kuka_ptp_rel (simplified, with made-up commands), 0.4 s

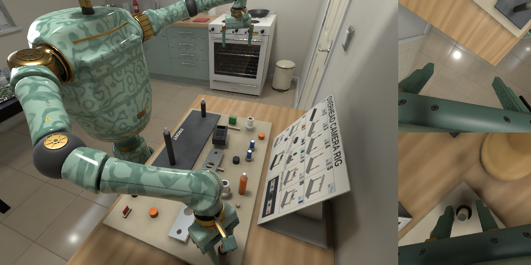R joints 79 38 -91 59 -133 74 37, 629 -368 75, 29 -16 -94, -49 -87 0, 42. L joints 113 71 -94 95 143 -133 3, 435 452 323, -1 7 -100, -94 -35 -1, 110. Torso joints 395. Base. Camera 677 -558 632, -33 69 -64, 92 38 -5

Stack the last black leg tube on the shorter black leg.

R: PTP_REL {A1 -0.10, A2 -0.12, A3 0.22, A4 -0.60, A5 0.49, A6 -0.22, A7 -0.53}
R: GRIP(11.9)
